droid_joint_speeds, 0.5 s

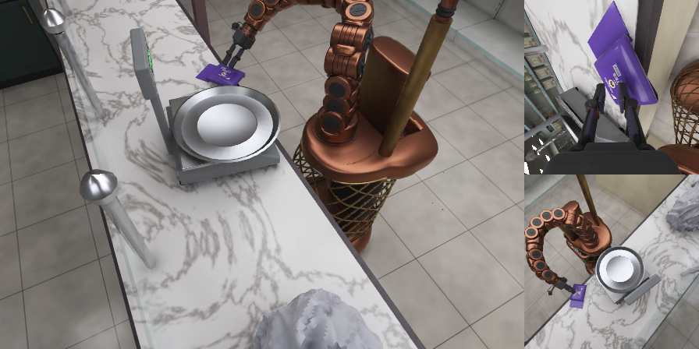R joints 56 3 36 25 -36 19 29, 313 -402 1017, 67 7 -74, -75 1 -67, 21. Torso joints 559. Camera 732 736 1891, -26 -53 -80, -89 45 0

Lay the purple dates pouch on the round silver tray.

[-0.13, 0.15, -0.01, -0.26, 0.79, 0.36, -1.37, 0.56, -0.003]
